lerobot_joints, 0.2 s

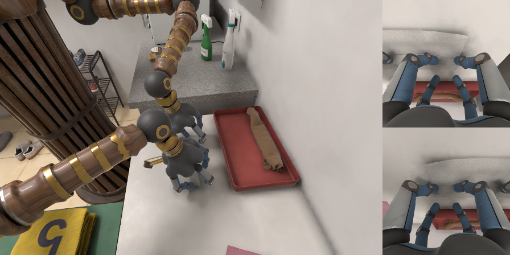R joints 49 79 -95 109 65 -73 -7, 728 -167 851, 31 14 -94, 30 92 24, 60, tips 0 -40 179, 40 0 179, 0 40 179, -40 0 179. L joints 18 94 -107 108 70 -81 73, 657 -12 852, 31 14 -94, -90 36 -24, 60, tips 0 40 179, 40 0 179, 0 -39 179, -39 0 179. Torso joints 252. Base. Camera 834 -444 1419, -26 62 -74, 94 33 -5
{"right_j1.pos": 49.3, "right_j2.pos": 78.6, "right_j3.pos": -95.3, "right_j4.pos": 109.3, "right_j5.pos": 65.0, "right_j6.pos": -72.6, "right_j7.pos": -7.3, "right_grip.pos": 31, "right_thumb_x.pos": 0.0, "right_thumb_y.pos": -39.8, "right_thumb_z.pos": 179.0, "right_index_x.pos": 39.8, "right_index_y.pos": -0.1, "right_index_z.pos": 179.2, "right_middle_x.pos": -0.1, "right_middle_y.pos": 39.7, "right_middle_z.pos": 179.2, "right_ring_x.pos": -39.8, "right_ring_y.pos": 0.0, "right_ring_z.pos": 179.0, "left_j1.pos": 18.1, "left_j2.pos": 93.7, "left_j3.pos": -107.2, "left_j4.pos": 107.6, "left_j5.pos": 69.9, "left_j6.pos": -81.3, "left_j7.pos": 73.4, "left_grip.pos": 31, "left_thumb_x.pos": 0.0, "left_thumb_y.pos": 39.8, "left_thumb_z.pos": 179.1, "left_index_x.pos": 39.8, "left_index_y.pos": 0.3, "left_index_z.pos": 179.1, "left_middle_x.pos": -0.4, "left_middle_y.pos": -39.4, "left_middle_z.pos": 179.2, "left_ring_x.pos": -39.4, "left_ring_y.pos": 0.1, "left_ring_z.pos": 179.2, "t1.pos": 251.9, "forward.pos": 0.0, "left.pos": 0.0, "turn_left.pos": 0.0}

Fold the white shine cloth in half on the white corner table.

{"right_j1.pos": 49.5, "right_j2.pos": 78.9, "right_j3.pos": -94.8, "right_j4.pos": 109.6, "right_j5.pos": 65.5, "right_j6.pos": -73.0, "right_j7.pos": -7.4, "right_grip.pos": 31, "right_thumb_x.pos": 0.0, "right_thumb_y.pos": -39.9, "right_thumb_z.pos": 179.0, "right_index_x.pos": 39.9, "right_index_y.pos": -0.1, "right_index_z.pos": 179.1, "right_middle_x.pos": -0.1, "right_middle_y.pos": 39.8, "right_middle_z.pos": 179.1, "right_ring_x.pos": -39.9, "right_ring_y.pos": 0.0, "right_ring_z.pos": 178.9, "left_j1.pos": 18.3, "left_j2.pos": 94.1, "left_j3.pos": -106.7, "left_j4.pos": 108.1, "left_j5.pos": 70.3, "left_j6.pos": -81.7, "left_j7.pos": 73.5, "left_grip.pos": 31, "left_thumb_x.pos": 0.0, "left_thumb_y.pos": 39.9, "left_thumb_z.pos": 179.1, "left_index_x.pos": 40.2, "left_index_y.pos": 0.3, "left_index_z.pos": 179.1, "left_middle_x.pos": -0.4, "left_middle_y.pos": -39.5, "left_middle_z.pos": 179.2, "left_ring_x.pos": -39.5, "left_ring_y.pos": 0.1, "left_ring_z.pos": 179.1, "t1.pos": 251.9, "forward.pos": 0.0, "left.pos": 0.0, "turn_left.pos": 0.0}
